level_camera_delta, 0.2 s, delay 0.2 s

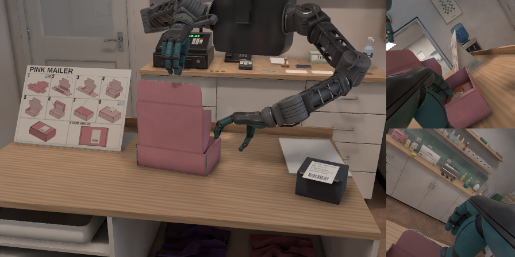R -46 220 1095, -8 97 -22, -32 -23 -92, 30, tips 15 24 124, 24 69 125, 6 69 125, -10 40 66. L 120 458 1149, -45 88 13, 86 47 -22, 70, tips 15 -4 125, 21 -89 126, 4 -90 125, -13 -90 121. Base. Camera 547, 0 34 94, 100 0 0

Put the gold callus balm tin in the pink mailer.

R499501498499500500499t500500500i500500500r500500500 L500500501500500500499t500500500i500499500m500499500r500500500 B500500500
